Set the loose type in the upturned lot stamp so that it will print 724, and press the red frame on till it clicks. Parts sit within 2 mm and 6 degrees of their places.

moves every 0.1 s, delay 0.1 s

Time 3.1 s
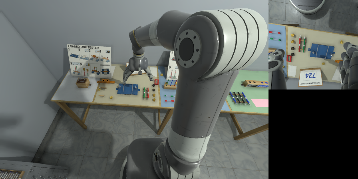C553 R506638381500600500400500497152t500408676i530590678m500590678r470590678e533527295

hold
B502500504
B508500514
B516500527
B523501539
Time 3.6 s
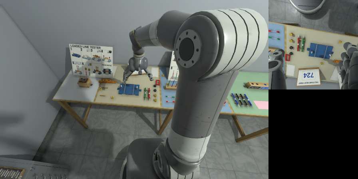C553 R506638381500600500400500497152t500408676i530590678m500590678r470590678e533527295

R498501501 B529501551
B535502559
R499500500 B539502567
B541503570
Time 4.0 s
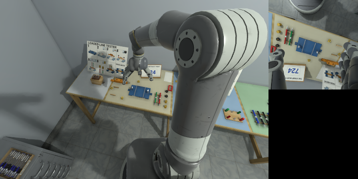C553 R505638381500600500400500497152t500408676i530590678m500590678r470590678e534527294

B542503573
B542503571
B540503567
B537502562
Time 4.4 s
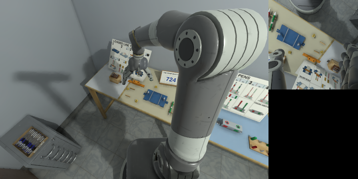C553 R505638380500600500400500497152t500408676i530590678m500590678r470590678e533527295

B532502554
B526501545
B520501532
B512501520
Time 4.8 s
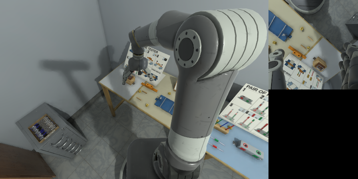C553 R505638380500600500400500497152t500408676i530590678m500590678r470590678e533527295

R502499500
R502499499
hold
hold
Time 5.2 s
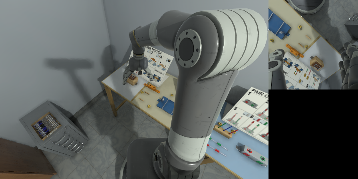C553 R506638381500600500400500497152t500408676i530590678m500590678r470590678e533527296

hold
hold
hold
hold
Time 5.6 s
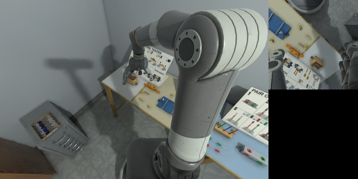C553 R506638381500600500400500497152t500408676i530590678m500590678r470590678e533527296

R501502499t500505500i500495500m500495500r500495500
R503504498t500512500i500488500m500488500r500488500
R504505498i500489500m500489500r500489500
R504507498t500510499i500490499m500490499r500490499
R505508497t500508499i500490499m500490499r500490499
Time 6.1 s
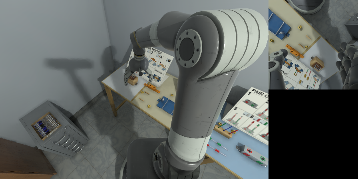C553 R506639380500600500400500497142t500416677i530581679m500581679r470581679e533527295

R505509497t500507500i500489500m500489500r500489500
R506509497t500506500i500488500m500488500r500488500
R507511496500499500500t500507500i500488500m500488500r500488500
R508512496500497500500t500508500i500488500m500488500r500488500
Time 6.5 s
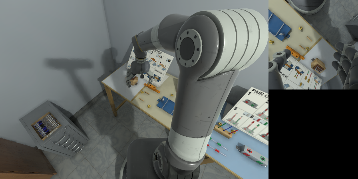C553 R509643379500600500400500497117t500426676i530566678m500566678r470566678e534527296

R509513496500495500500t500508499i500488500m500488500r500488500
R509514496500493500500t500509499i500488500m500488500r500488500
R509514495500491500500t500510500i500488500m500488500r500488500
R509515494500490500500t500511500i500488500m500488500r500488500
